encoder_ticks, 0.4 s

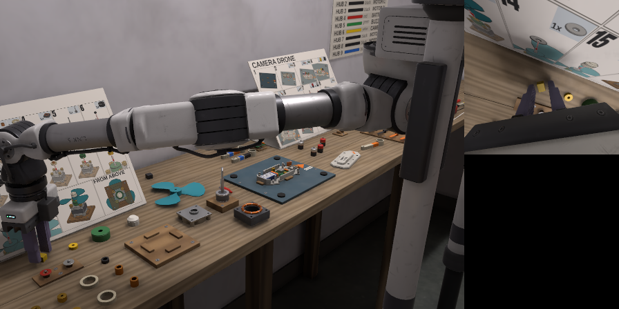R joints -75 93 108 47 75 80 -5, 660 541 21, 0 -1 -100, 57 -82 0, 26. Torso joints 610. Base. Camera -121 801 504, 66 -66 -36, -71 -70 0
1200,3111,3277,2584,2900,2956,1991,26,610,0,0,2048

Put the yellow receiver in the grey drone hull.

1200,3111,3277,2583,2900,2955,1991,9,610,0,0,2048
